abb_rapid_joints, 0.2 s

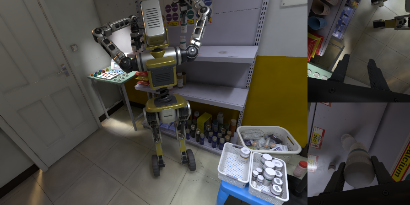R joints 144 32 -111 57 115 -111 -63, 479 -286 1330, 24 -4 -97, 97 -9 24, 51. L joints 143 37 -106 104 -45 98 -48, 339 135 1203, 0 0 -100, -92 38 0, 39. Torso joints 406. Base. Camera -946 60 1448, 85 2 -53, -7 -99 -15
T_ROB_R: MoveAbsJ [144.3,32.1,-111.2,56.6,114.9,-110.8,-63.0], vmax, fine, tool0;
T_ROB_R: g_MoveTo 51.2;
T_ROB_L: MoveAbsJ [143.3,36.9,-105.5,103.9,-45.3,97.8,-48.1], vmax, fine, tool0;
T_ROB_L: g_MoveTo 39.1;
Set_torso [406.1];
Set_base [0.0,0.0,0.0];

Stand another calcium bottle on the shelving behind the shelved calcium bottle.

T_ROB_R: MoveAbsJ [140.6,31.1,-113.5,49.7,113.1,-108.7,-60.5], vmax, fine, tool0;
T_ROB_R: g_MoveTo 41.2;
T_ROB_L: MoveAbsJ [143.3,36.9,-105.5,104.0,-45.3,97.8,-48.1], vmax, fine, tool0;
Set_base [-0.1,0.0,0.0];
